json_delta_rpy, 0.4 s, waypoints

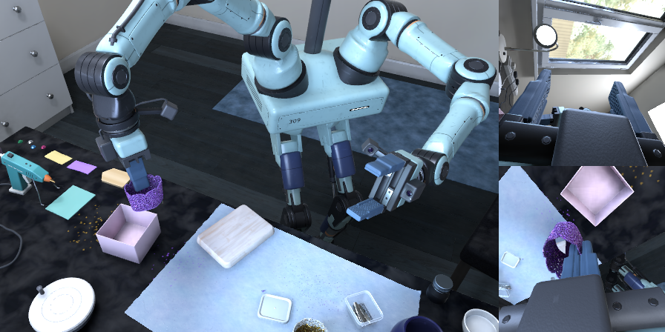R 317 -563 182, 7 7 -99, -96 -26 -9, 3. L 527 -210 247, 36 -88 31, -13 28 95, 76. Camera 920 -533 726, -71 22 -67, 30 95 0

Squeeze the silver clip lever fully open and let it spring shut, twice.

{"right": {"position": {"x": -38.0, "y": -46.7, "z": -60.0}, "rotation": {"roll": 6.5, "pitch": 2.2, "yaw": -10.7}, "grip": 0.06}, "left": {"position": {"x": 0.6, "y": -0.8, "z": -0.3}, "rotation": {"roll": 0.3, "pitch": -0.2, "yaw": -0.4}}}
